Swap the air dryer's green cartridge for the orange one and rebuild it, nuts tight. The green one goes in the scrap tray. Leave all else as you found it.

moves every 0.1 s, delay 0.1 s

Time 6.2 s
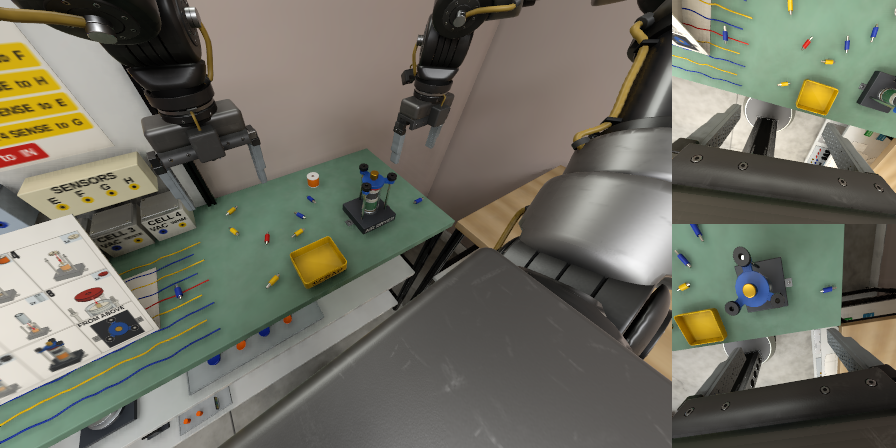C549 R548578373500600500584500555110e595496334 L455564322500600500583500555110e434478258 E466550

hold
R500498500 L500498500
R500494500e500494500 L500494500e500494500
R500488499e500488500 L500488500e500488500
R500482499e500481500 L500482499e499481500
R500476499e500478500 L500477499e500478499
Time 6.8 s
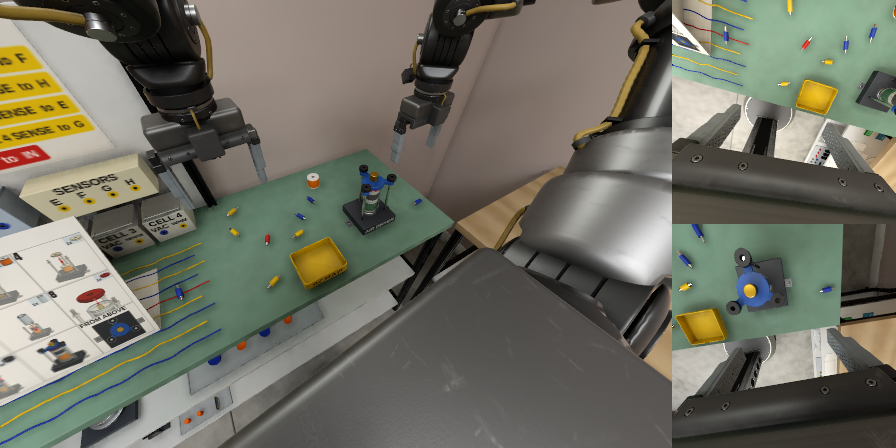C549 R548578373500600500584500555110e595495333 L455564322500600500583500555110e434477257 E466550

R500471500e499474498 L500471499e501475498
R499473500e499475499 L500473500e501476498
R500475500e500476500 L500475500e500476499
R500476500e500477500 L499476500e500476500
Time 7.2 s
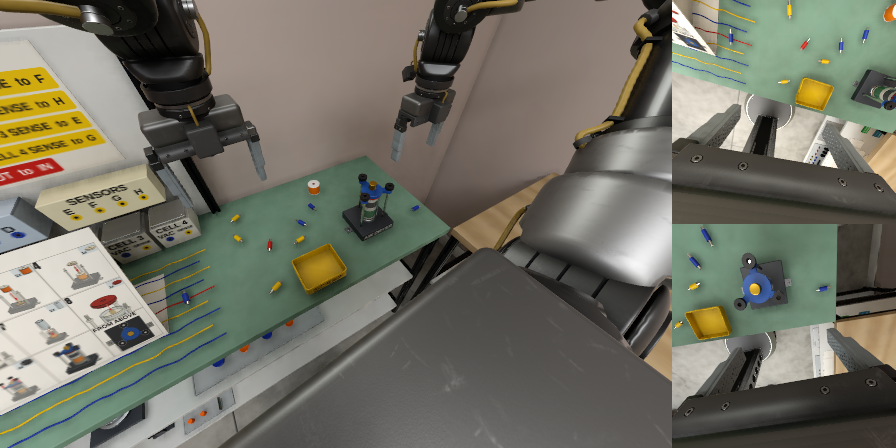C549 R548577373500600500584500555110e594495333 L455562322500600500584500555110e434477257 E466550

R500476500e500476500 L500476500e500476500
R500476500e500476500 L500476500e500476500
R500476499e500476500 L500476499e500476500
R500477499e500477500 L500477499e500477500
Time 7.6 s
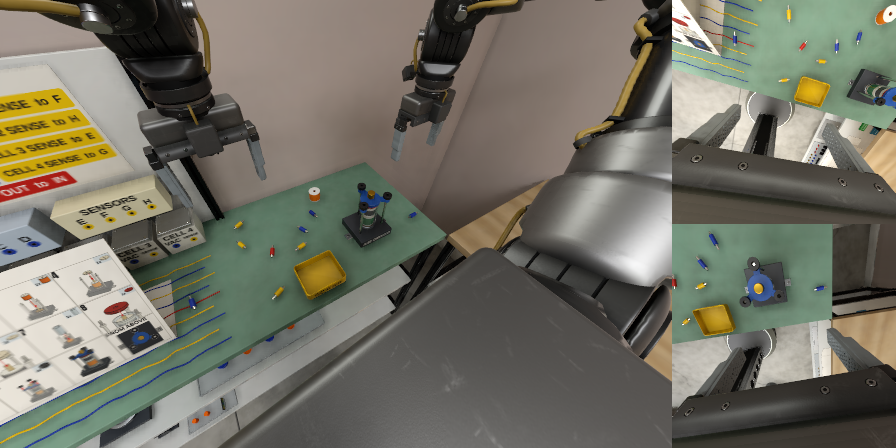C549 R548577373500600500584500555110e595495333 L455562322500600500583500555110e434477257 E466550

R499477500e500477500 L500477500e500477500
R499477500e500477500 L500477500e500477500
R500478500e500477500 L499478500e500477500
R500477500e500477500 L499477500e500477500
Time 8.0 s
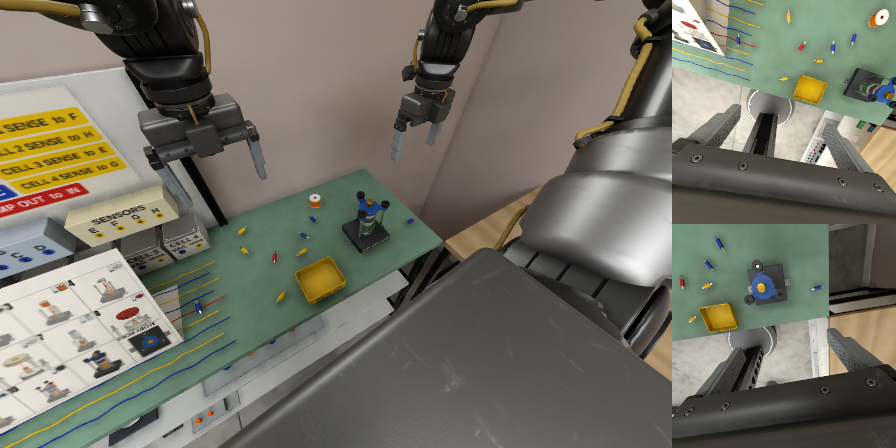C549 R548577373500600500584500555110e594495333 L455562322500600500583500555110e434477257 E466550

R500477500e500477500 L500477500e500477500
R500476499e500477500 L500477499e500477500
R500477499e500478500 L500478499e499477500
R500479500e500478501 L500479500e499478501
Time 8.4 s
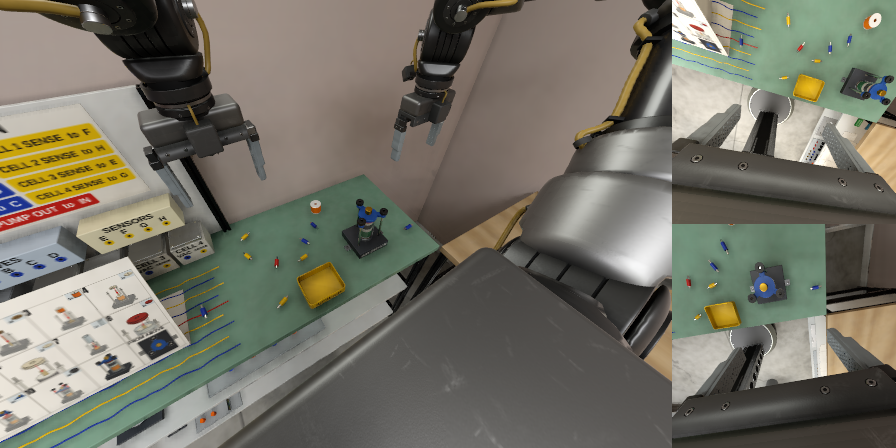C549 R548577373500600500584500555110e594495333 L455563322500600500583500555110e434477257 E466550

R500483500e501480502 L500483500e498479503
R500489500e501486502 L500489500e499485502
L500495500e499493501
hold
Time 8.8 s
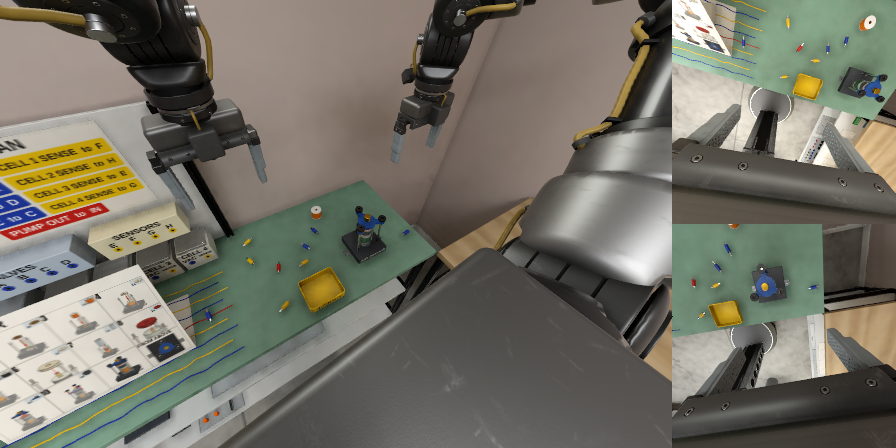C549 R548578373500600500584500555110e595496334 L455564322500600500583500555110e434478258 E466550

hold
hold
hold
B500500498
B500500493
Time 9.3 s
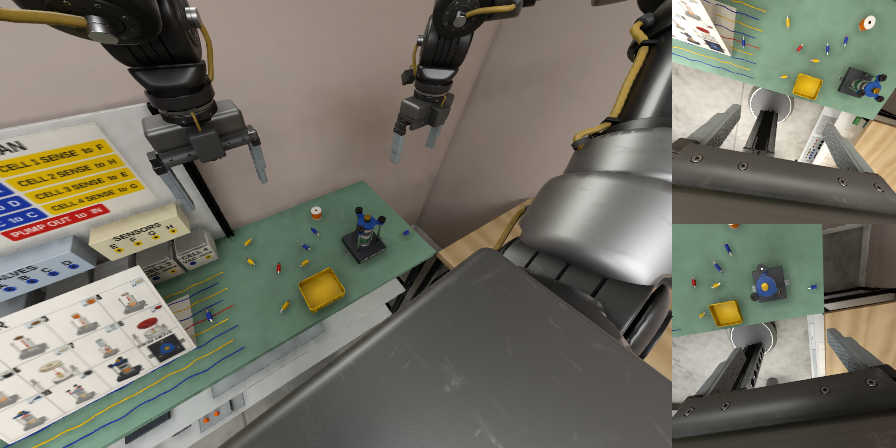C549 R548578373500600500584500555110e595496334 L455564322500600500583500555110e434478258 E466550

B500500485
B500500477
B500500469
B500500462
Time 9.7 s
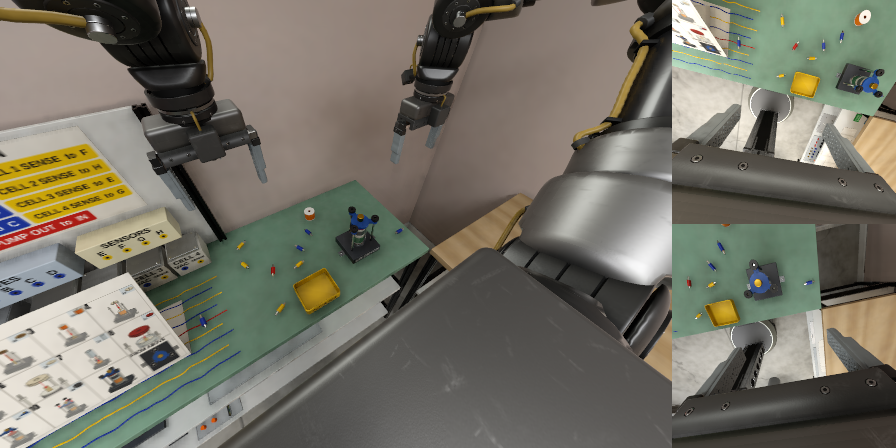C549 R548578373500600500584500555110e594496335 L455564322500600500583500555110e434478257 E466550

R502499499 B500500456
B500500450
L501499500 B500500443
B500500438
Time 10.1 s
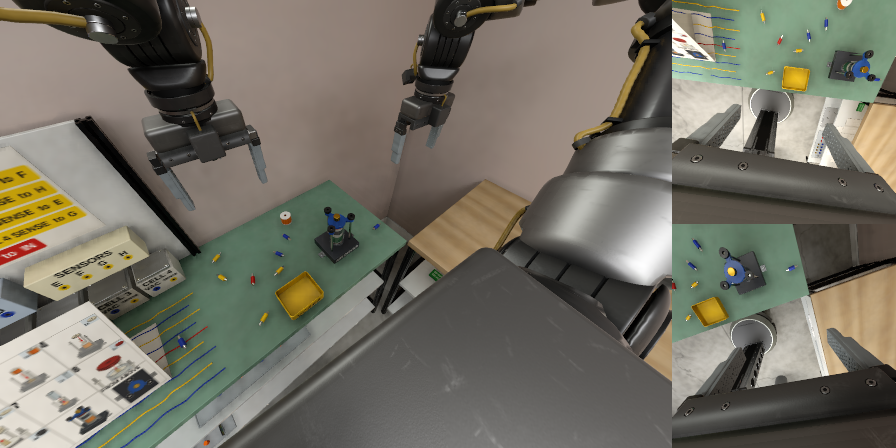C549 R548578373500600500584500555110e593496335 L455564322500600500583500555110e433478256 E466550

R501500500 B500500433
B500500428
R502500499 B500500425
B500500421
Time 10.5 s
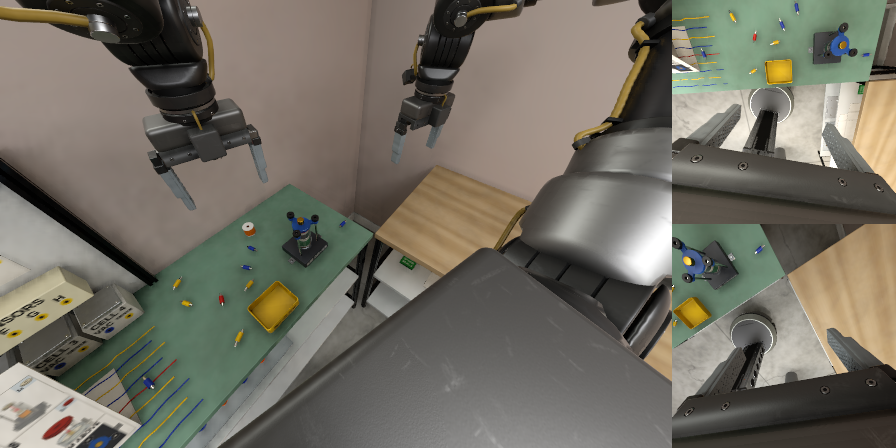C549 R548578373500600500584500555110e592496336 L455564322500600500583500555110e433478255 E466550

B500500419
B500500417
L500500499 B500500414
B500500414
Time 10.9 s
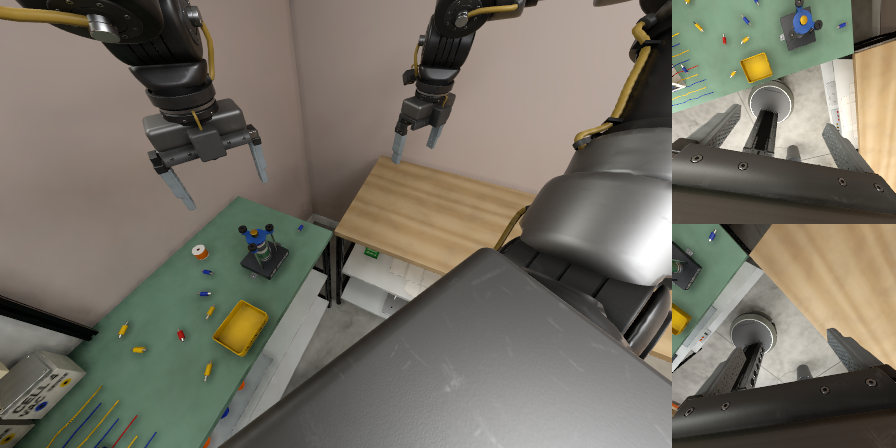C549 R548578373500600500584500555110e592496336 L455564322500600500583500555110e433478255 E466550

B500500413
B500500415
B500500417
B500500418
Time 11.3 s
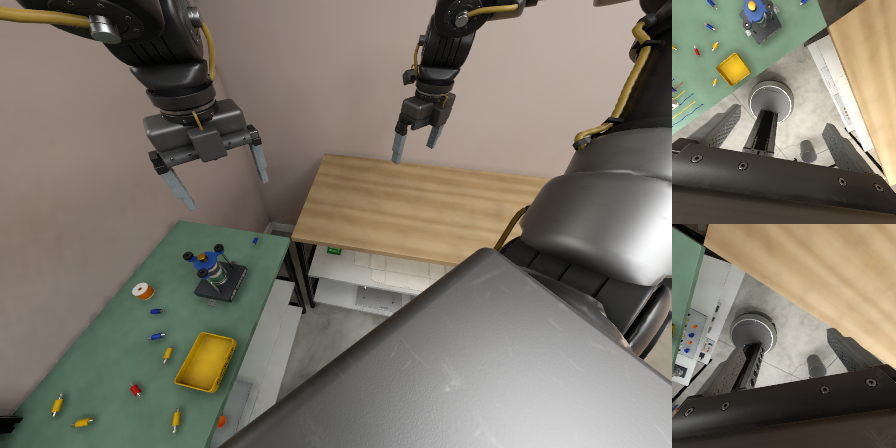C549 R548578373500600500584500555110e592496336 L456564322500600500583500555110e433478255 E466550

B500500420
B500500424
B500500427
B500500433
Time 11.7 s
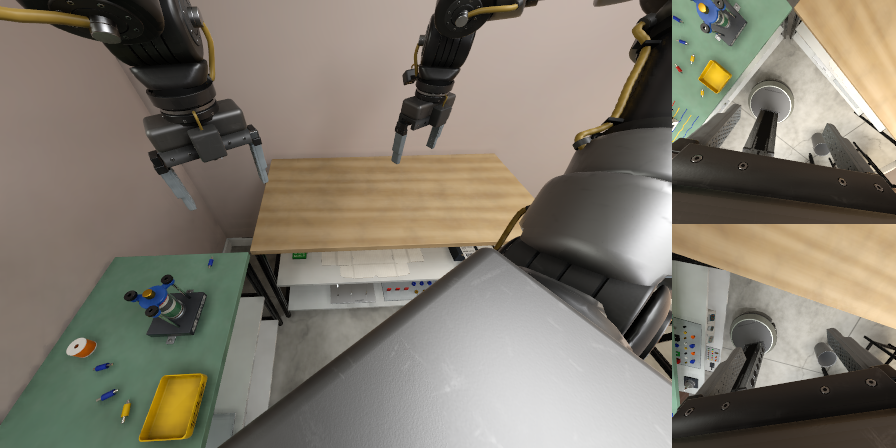C549 R548578373500600500584500555110e592496336 L456564322500600500583500555110e433478256 E466550

B500500438
B500500443
R498499499 B500500450
L498500499 B500500455
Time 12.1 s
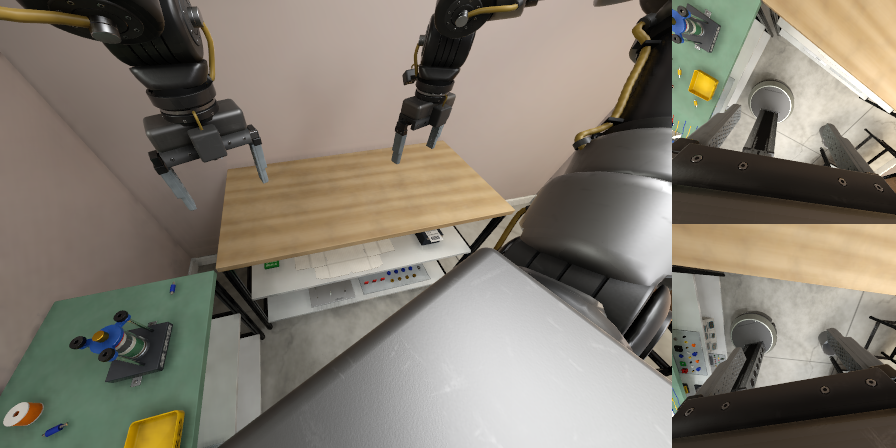C549 R548578373500600500584500555110e593496335 L456564322500600500583500555110e433478256 E466550

B500500462
R499500500 B500500470
B500500477
R498500500 B500500484
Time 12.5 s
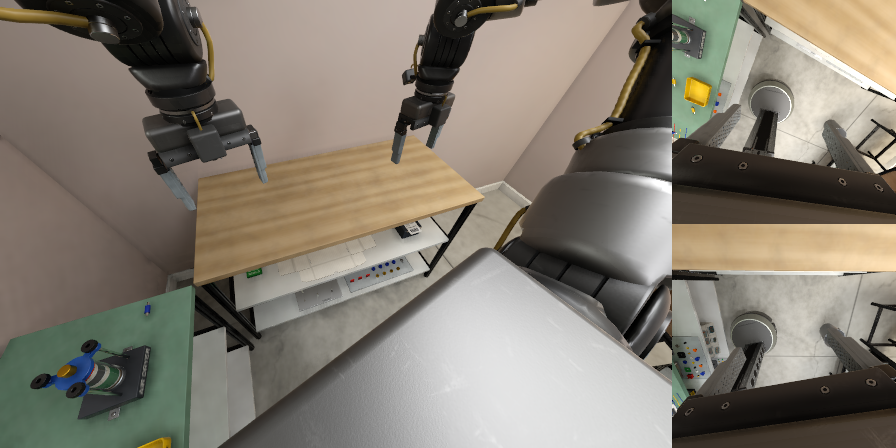C549 R548578373500600500584500555110e594496334 L455564322500600500583500555110e433478257 E466550

R497499500 L498500499 B500500492
hold
hold
hold
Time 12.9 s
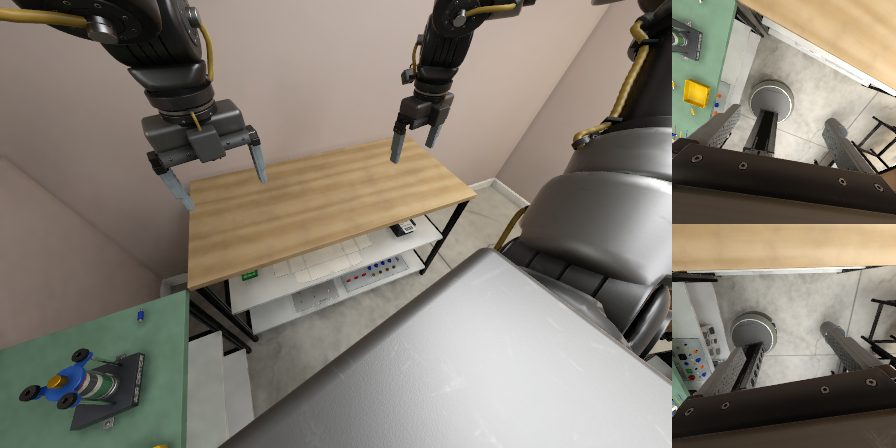C549 R547578373500600500584500555110e594495334 L455564322500600500583500555110e433478258 E466550

hold
hold
hold
E507499
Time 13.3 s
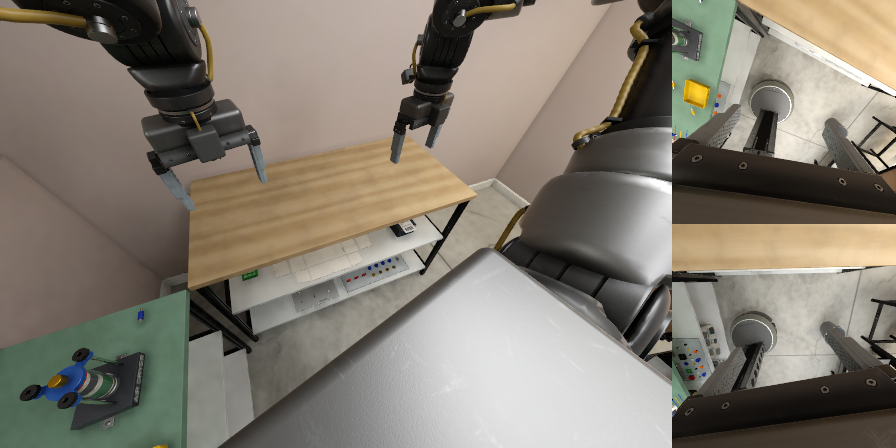C549 R548578373500600500584500555110e595495334 L455564322500600500583500555110e433478258 E466550

E527497
E555495
E587492
E616489
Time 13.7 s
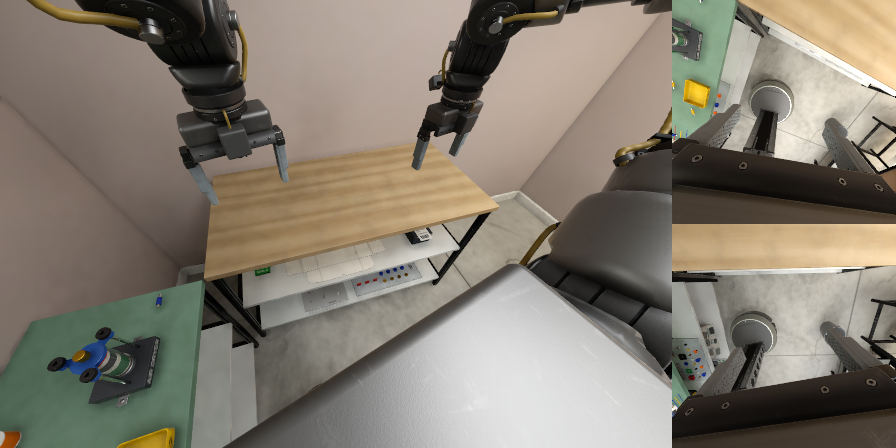C549 R566578365500600500590500543110e608496320 L468565327500600500590500544110e438478266 E474549

E640486
E656485
E664484
E663484
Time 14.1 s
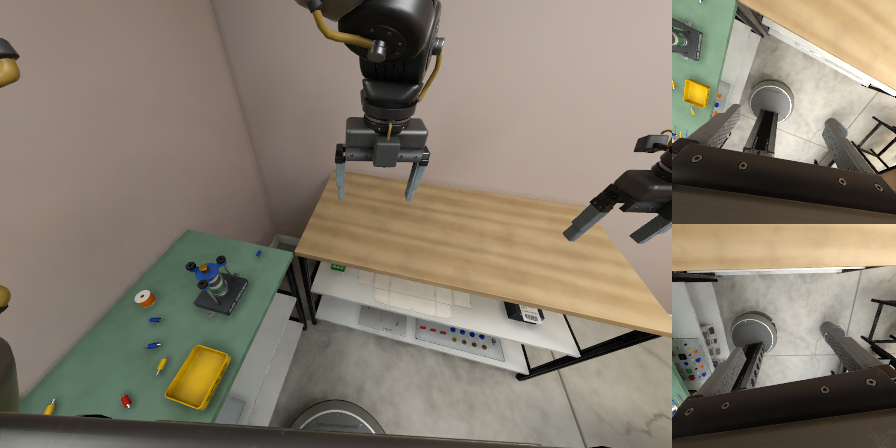C545 R630580305500600500599500486110e639497244 L527566328500600500599500486110e468479294 E508546

E652485
E634487
E608489
E576492
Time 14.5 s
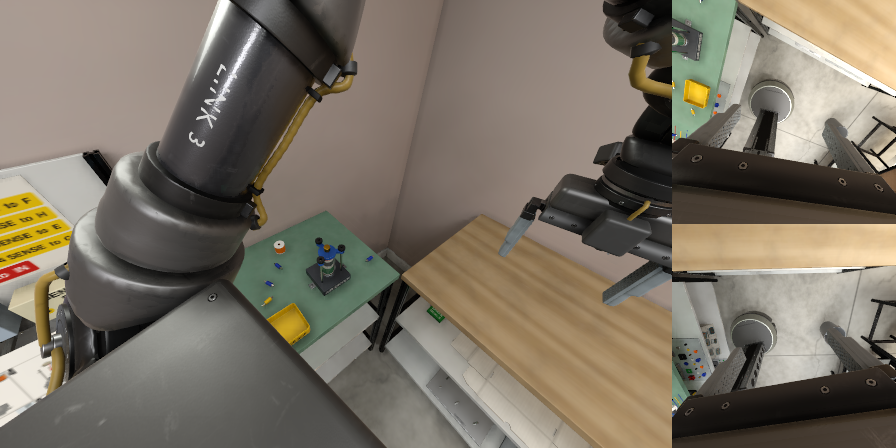C542 R649581212500600500571500429110e621498157 L580567292500600500571500430110e513480299 E544542

hold
hold
hold
hold
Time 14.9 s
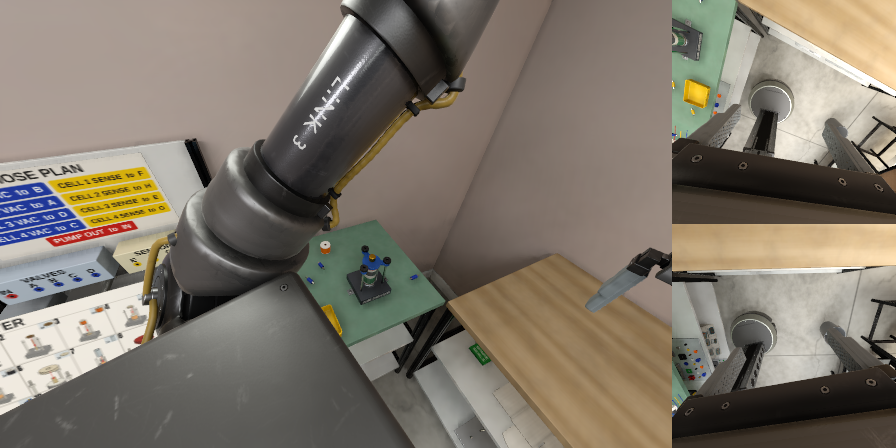C541 R643581182500600500556500417110e604499135 L591567274500600500556500417110e527481295 E556541

hold
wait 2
L494508513500494500460
L487518528500487500460
L481528544500479500460
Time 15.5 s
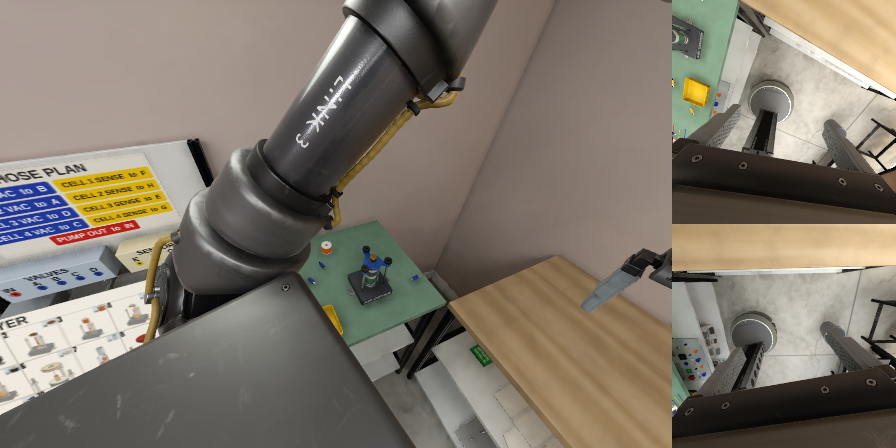C540 R643582182500600500555500417110e604499135 L590569277500600500559500419110e527481297 E556541

L477533553500476500460
L475535556500477500460
L475536556500480500463
L476536554500483500500e490519552
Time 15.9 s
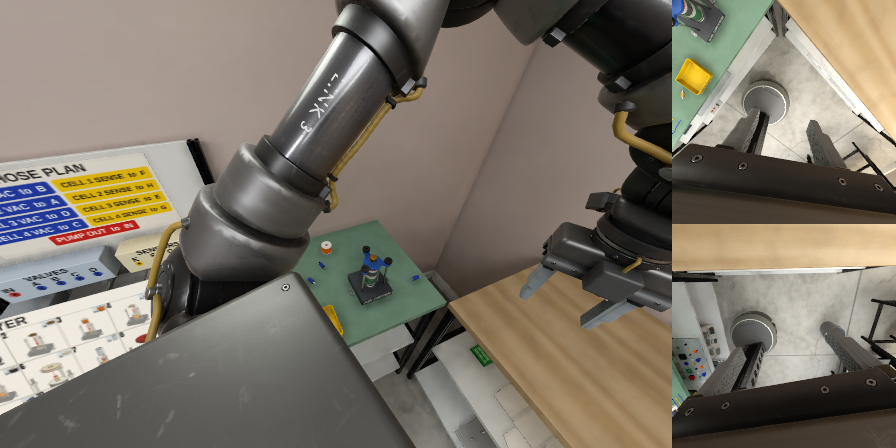C541 R643581181500600500555500417110e604499134 L582582296500600500580500441057e525484314 E556541

L475536554500485500500e490528558
L475536554500485500500e488535561
L476536555500483500500e485538559
L476537556500482500500e482542556
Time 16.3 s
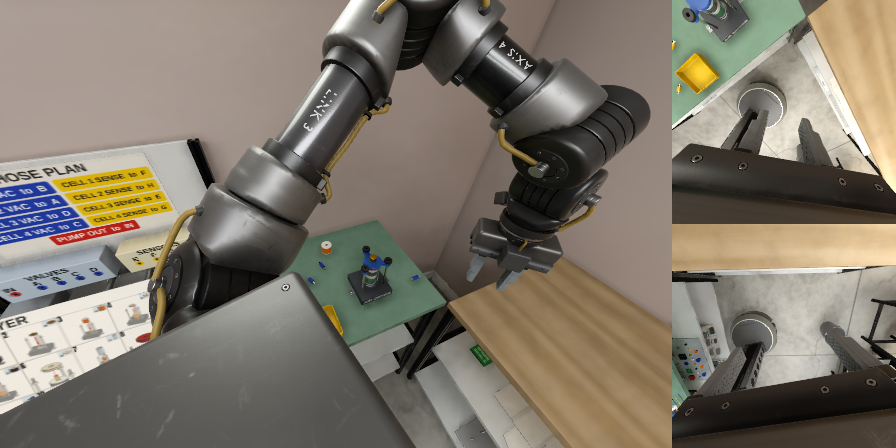C540 R643581182500600500555500417110e604499135 L572596318500600499591500459042e520494337 E556541

L476537555501481500500e479545552
L475537554501481500500e476545547
L475537554501479500500e473544542
L476537553500479500500e472542536
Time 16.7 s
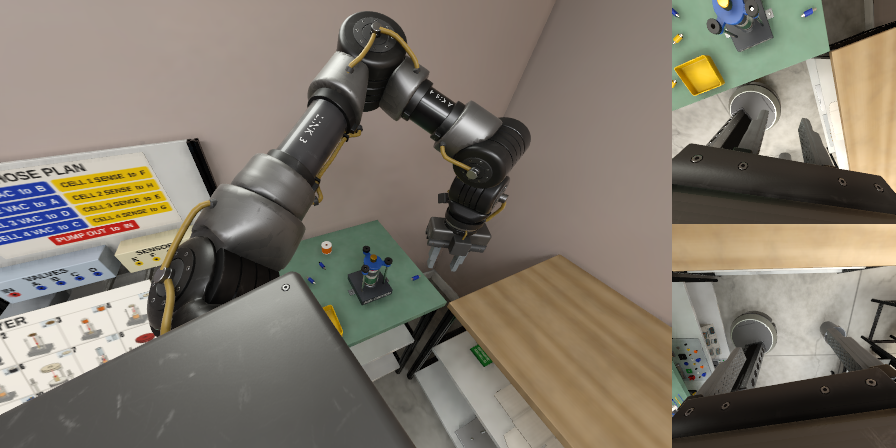C541 R643581182500600500555500417110e604499134 L563611339500600499599500484042e512511357 E556541

L476538553500479500500e472540530
L476539554501481500500e471541527
L477540553501482500500e474538522
L477541551501483500500
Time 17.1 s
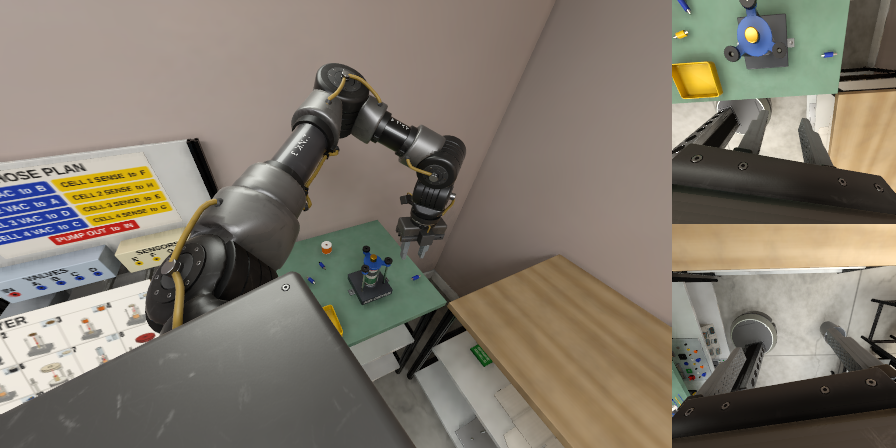C541 R643581182500600500555500417110e604499134 L554626360500600500599500511042e501527370 E556541

L479541547500485500500
L485538533500490500500
L492532519
L498519507
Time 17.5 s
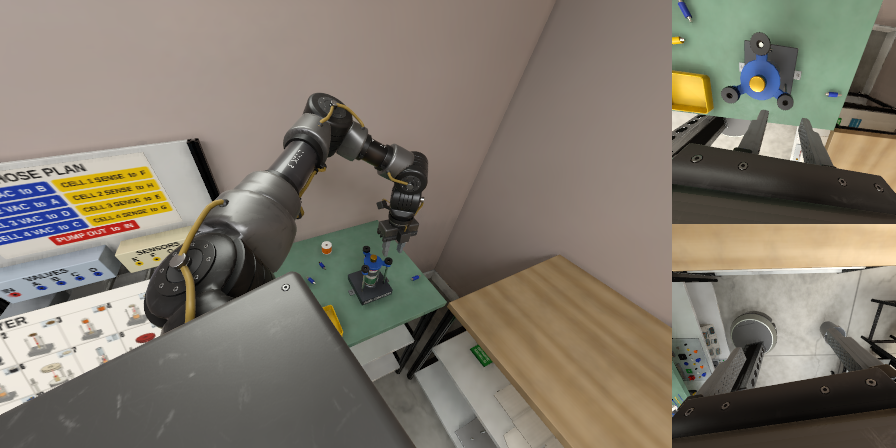C541 R643581182500600500555500417110e604499134 L547642376500600499596501529042e494540375 E556541

L500507502
hold
L500500499
hold
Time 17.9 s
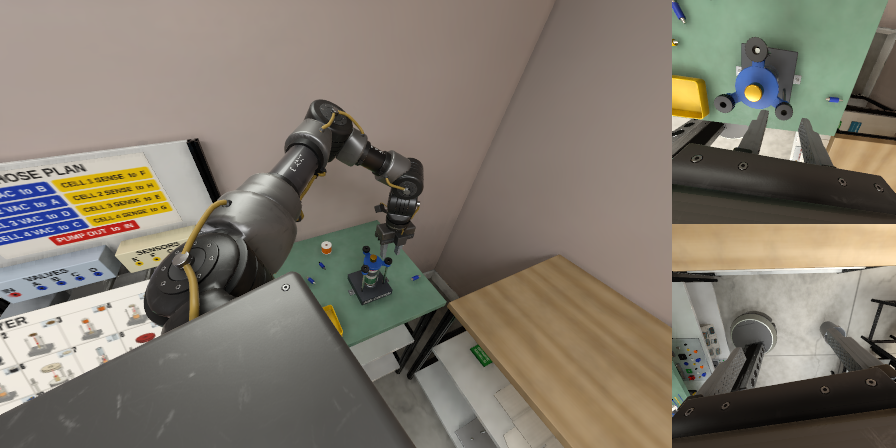C541 R643581182500600500555500417110e604499134 L546645377500600500596500529042e494543376 E556541

hold
L501511500500499500500
L501522499501498500500
L500525499501498500500
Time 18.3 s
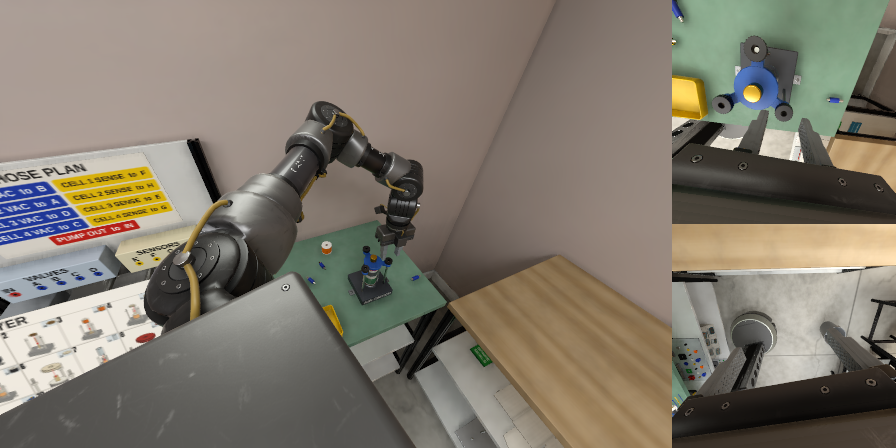C541 R643581182500600500555500417110e604499134 L546648377500600500596500529042e495544376 E556541

L500519500
L500511501
hold
hold
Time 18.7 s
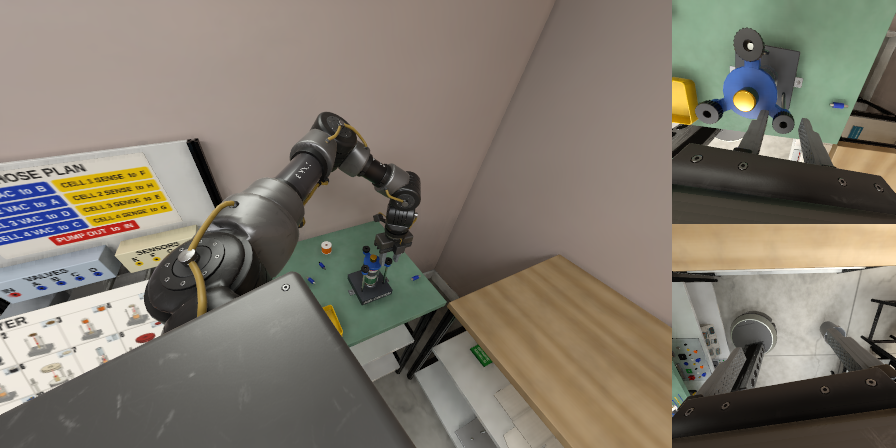C541 R643581182500600500555500417110e604499134 L546654377500600500595500531042e496549376 E556541

L500499499500500500460
L500499499500500500460
L500500500500500500460
L500500500500500500468
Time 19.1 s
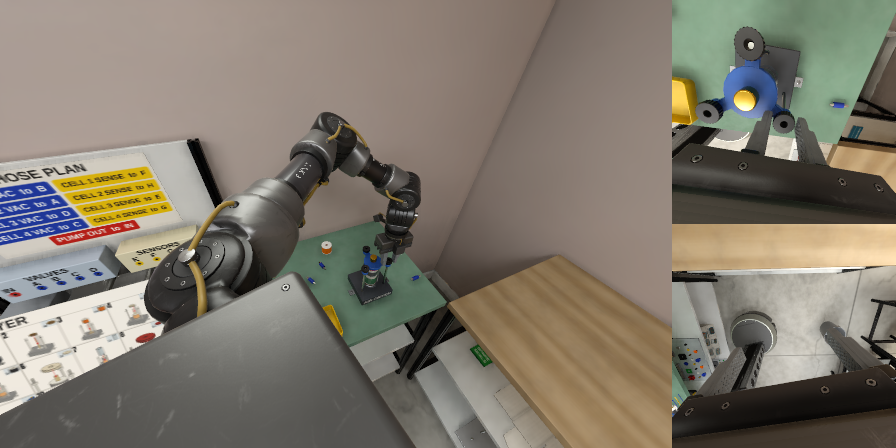C541 R643581182500600500555500417110e604499134 L546654377500600500595500531028e497549376 E556541

hold
hold
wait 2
L500500500500475500500e495510502
L500500500500451500500
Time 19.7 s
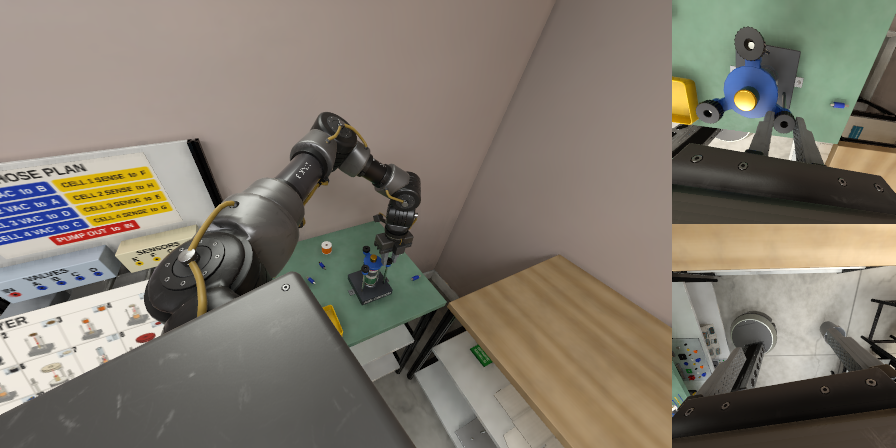C541 R643581182500600500555500417110e604499134 L547654377500600500595500532027e497549376 E556541

L500500500500437500500
L500500500500436499500
L500500500500435499500
L500500500500435499500
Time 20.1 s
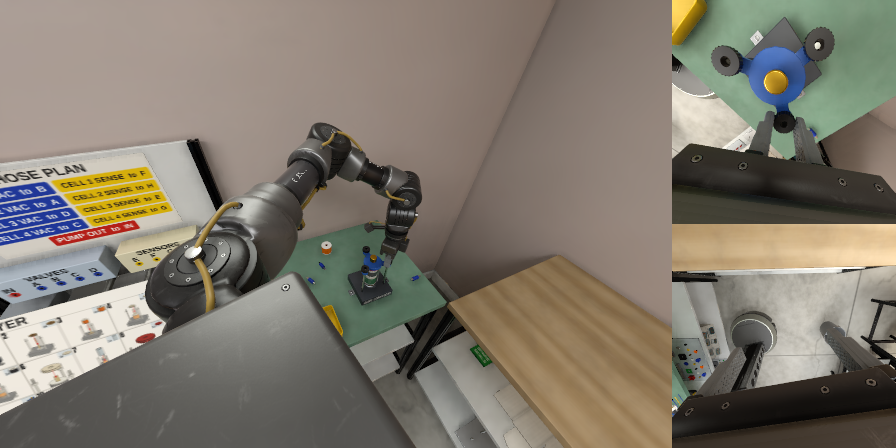C541 R643582182500600500555500417110e604499134 L547654377500600500541500591027e494554377 E556541

L499500500500435500500e497507501
L499500499500435500500
L499500499500435500500
L499500499500435500500e498508501
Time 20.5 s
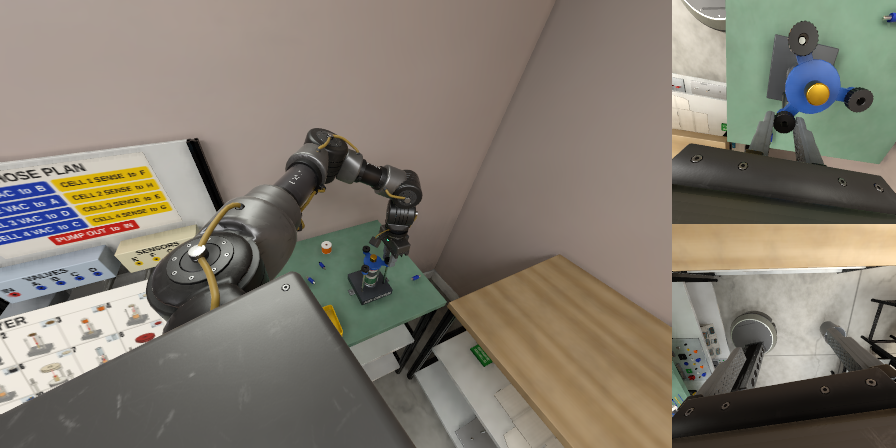C541 R643581181500600500555500417110e604499134 L547654377500600500456500590027e492557377 E556541

L500500499500435500500
L500500498500436500500
L500500498500435500500
L500500498500436500500e498507500
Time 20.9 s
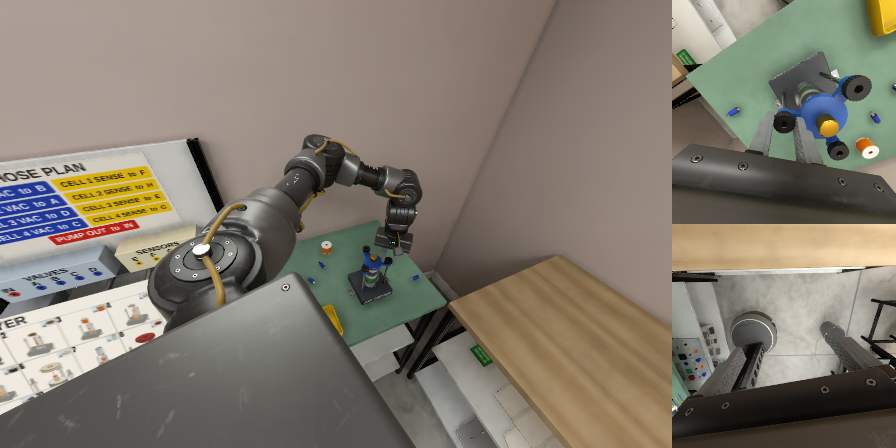C541 R643581182500600500555500417110e604498134 L547654377500600500406500534027e491560377 E556541

L500500498500436500500e500503500
L501500498500436500500e503498500
L501500498500435500500e503498500
L501500498500435500500
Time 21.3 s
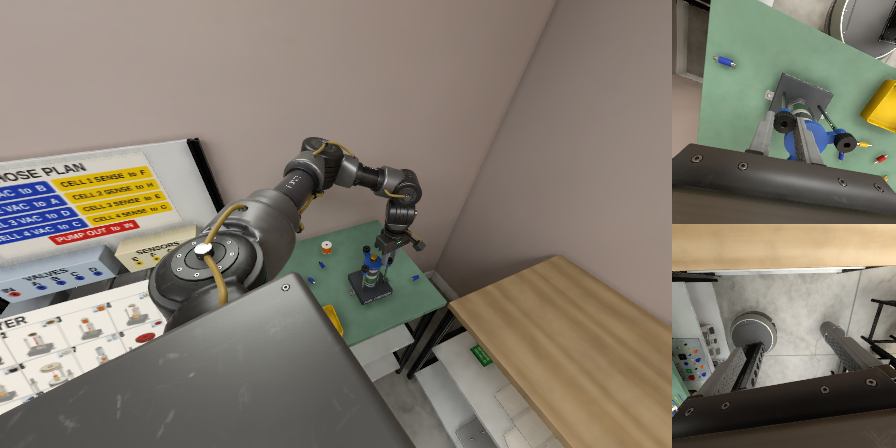C541 R643581182500600500555500417110e604498134 L546654377500600500419500441027e491562377 E556541

L501500498500435500500e501499500
L501500499500436500500
L502500499500436500500e500501499
L502500499500436500500e501499499
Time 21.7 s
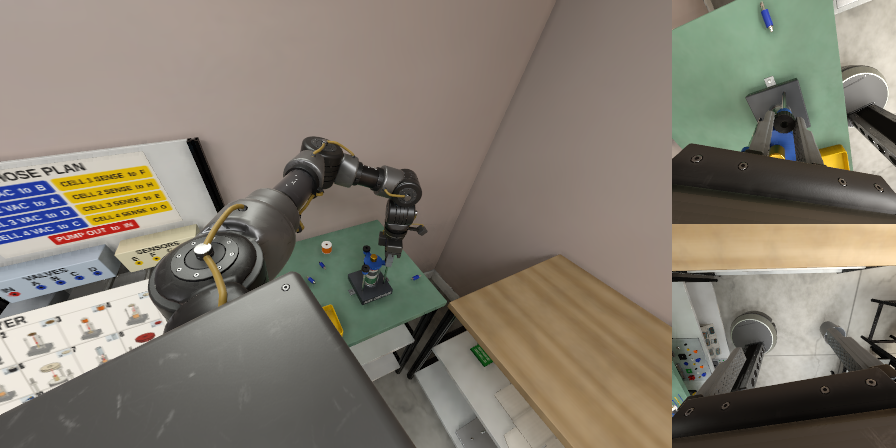C541 R643581182500600500555500417110e604498134 L546653377500600500494500400027e491561377 E556541

L502500499500436500500
L502500500500440500510
L502500500500460500500
L501500500500482500500
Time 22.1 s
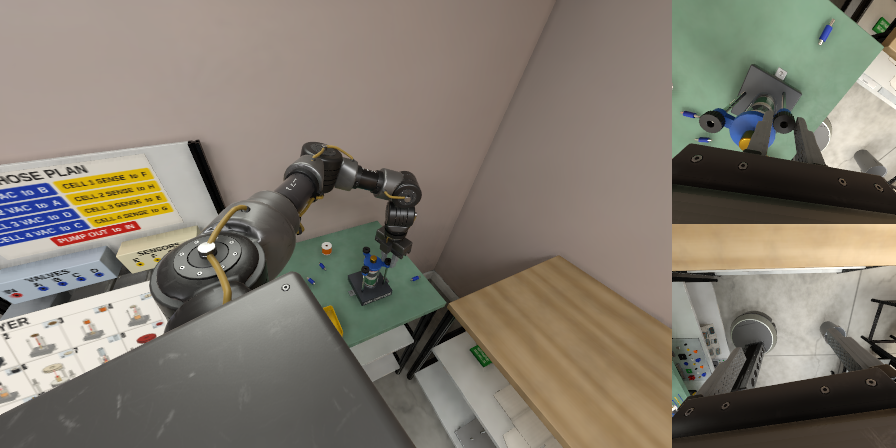C541 R643583182500600500555500417110e604499134 L547655377500600500569500427036e490564377 E556541

hold
L499500500500504500500e501495501
L499500500500524500500
L500499500500547500500
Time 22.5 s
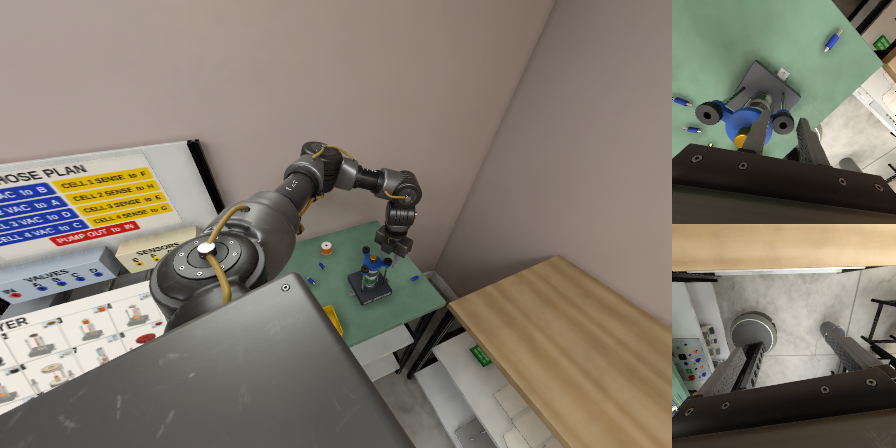C541 R643581182500600500555500417110e604498134 L546654377500600500571500430037e490563377 E556541

L501499500500561500500
L500500500500564500500
L500500500500564500500e505490500
L500500500500565500500
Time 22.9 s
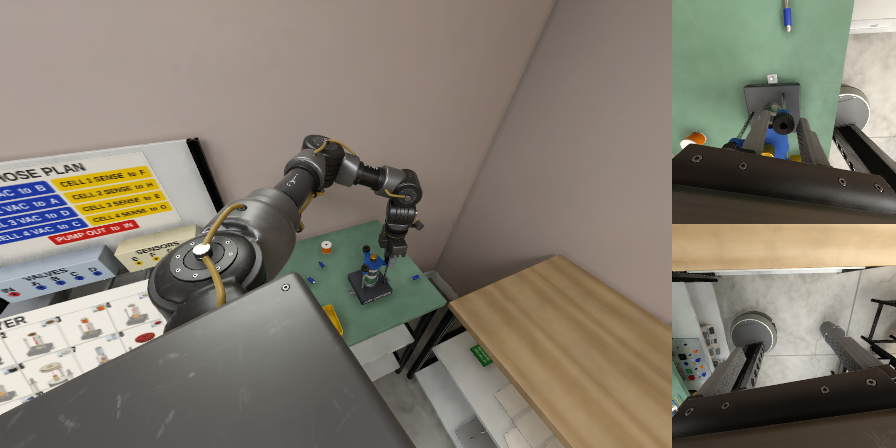C541 R643581182500600500555500417110e603498134 L546653377500600500511500401037e491561377 E556541

L500499500500565500500
L499500499500565500500
L500499500500565500500e505488499
L500500500500565500500
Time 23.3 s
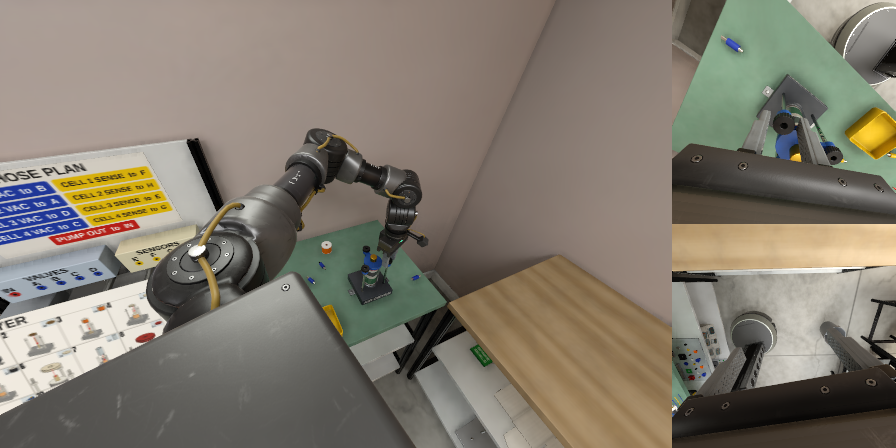C541 R643581182500600500555500417110e604499134 L547654377500600500431500428037e492557377 E556541

L500500500500565500500
L500501499500565500500
L500499500500565500500e503488500
L500499500500565499500
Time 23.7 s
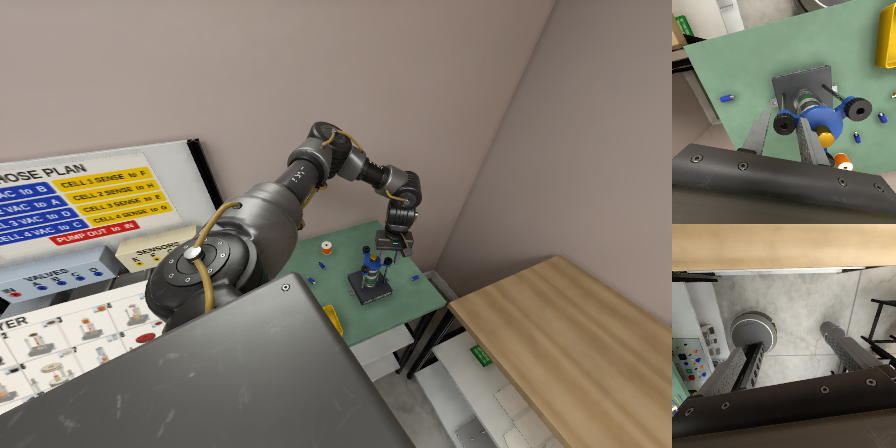C541 R643582182500600500555500417110e604499134 L547654377500600500402500517037e494554377 E556541

L499499501500565500500e501494500
L500500500500565500500
L500500500500564500500e500501500
L500501500500565500500
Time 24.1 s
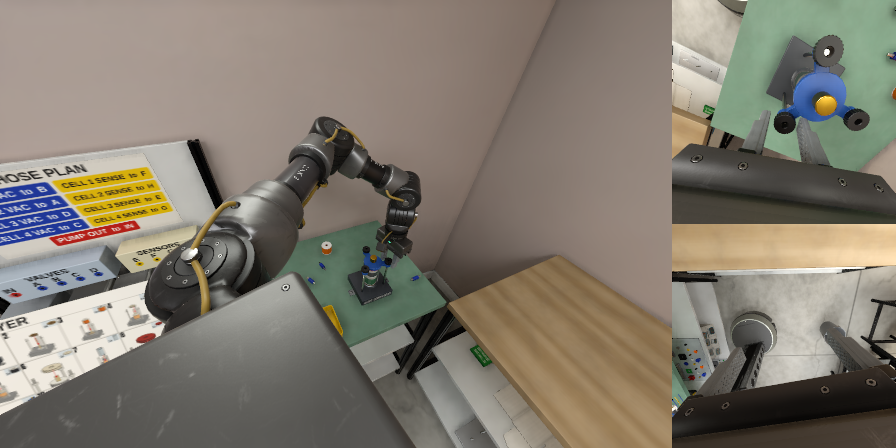C541 R643582182500600500555500417110e604499134 L547654377500600500450500587037e495551376 E556541

L500500500500564500500e498502501
L500499500500564500500
L499500500500565500500e498501501
L500500500500565500500
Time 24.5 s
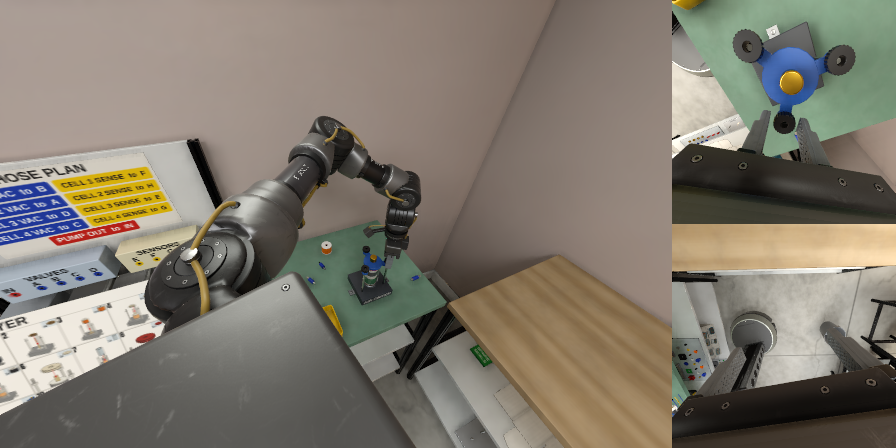C541 R643582182500600500555500417110e604499134 L546654377500600500534500594037e495551376 E556541

L500500500500565500500
L500500500500560500463
L500500500500541500500
hold
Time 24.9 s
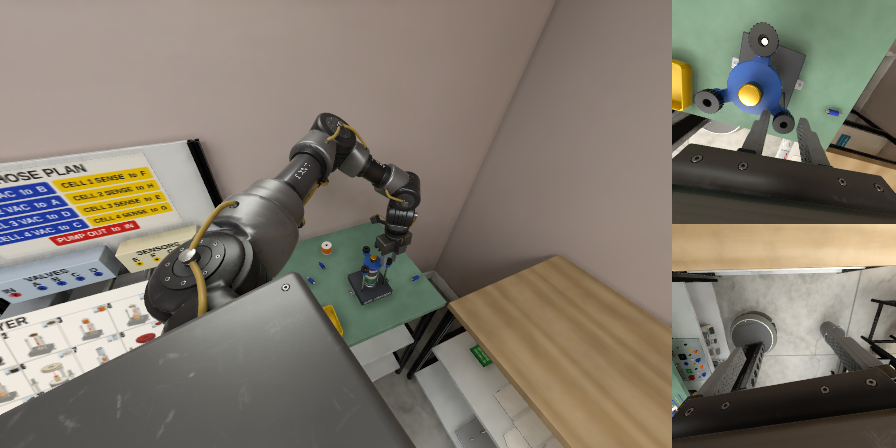C541 R643582182500600500555500417110e604499134 L546654377500600501592500538034e496549376 E556541

hold
hold
hold
hold
L500499500500476500500
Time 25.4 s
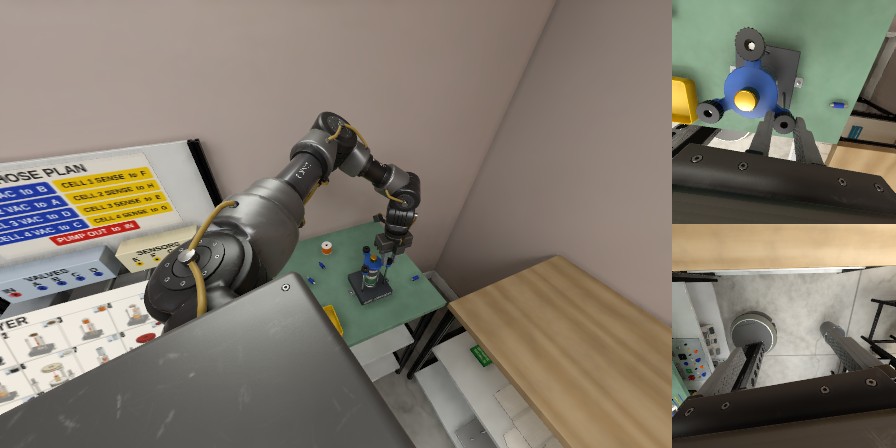C541 R643582182500600500555500417110e604499134 L546654377500600500595500531027e497549376 E556541

L500499500500452500500
L500499500500437500500
L500499500500435500500
L500499500500435500500
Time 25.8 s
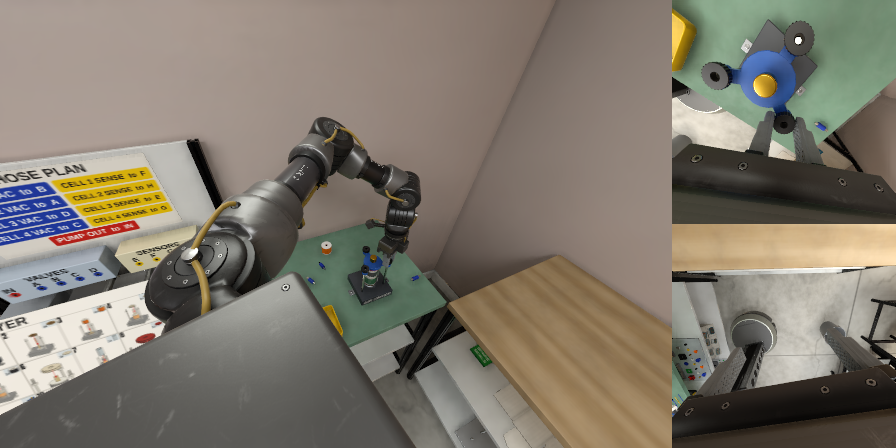C541 R643582182500600500555500417110e604499134 L546654377500600500559500580027e495551376 E556541

L500499500500436500500
L500499499500436499500
L500499499500435499500e496507502
L500499499500435500500
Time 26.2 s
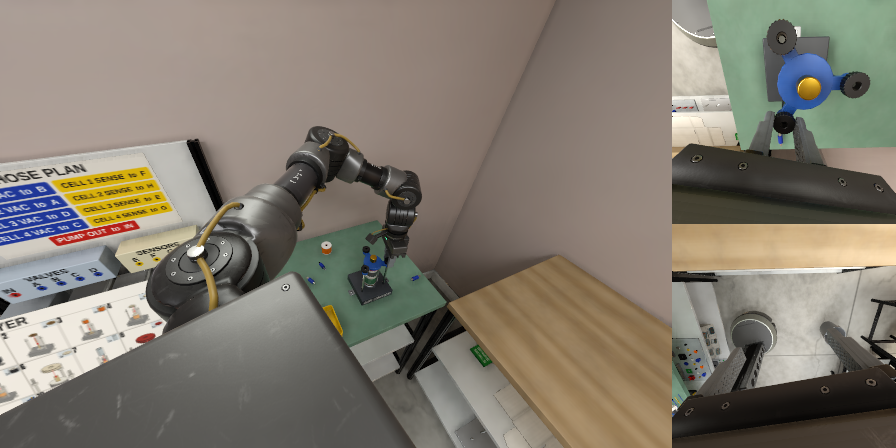C541 R643582182500600500555500417110e604499134 L546654377500600500477500597027e493556377 E556541

L500499499500435500500
L500499499500435500500
L500499499500435500500
L500499499500436500500
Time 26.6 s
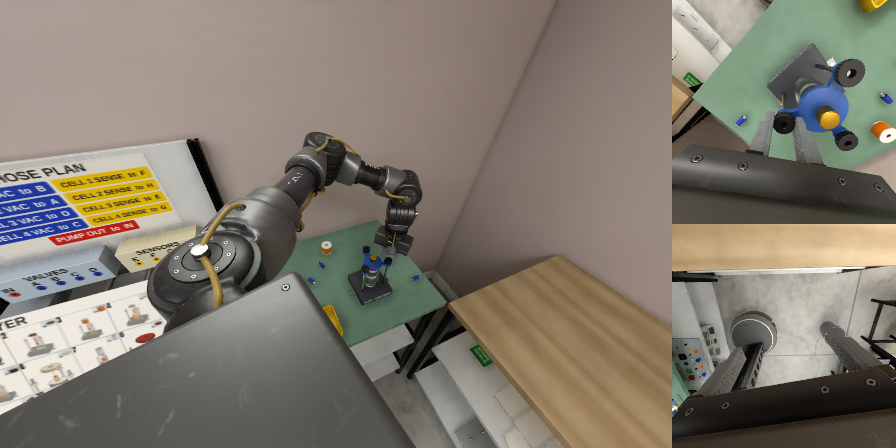C541 R643581181500600500555500417110e604499134 L546654377500600500410500544027e492559377 E556541

L500499499500436500500e498506500
L500499499500435500500e500502500
L501499499500435500500e501499500
L501499499500435500500
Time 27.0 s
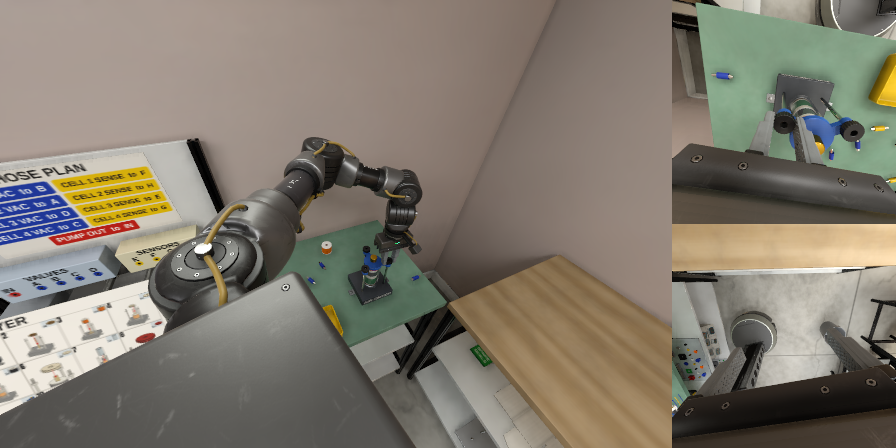C541 R643581182500600500555500417110e604499134 L546654377500600500408500460027e491562377 E556541

L501499499500435500500e501500500
L501499499500435500500e502498500
L501499499500436500500
L501499499500436500500e501499500
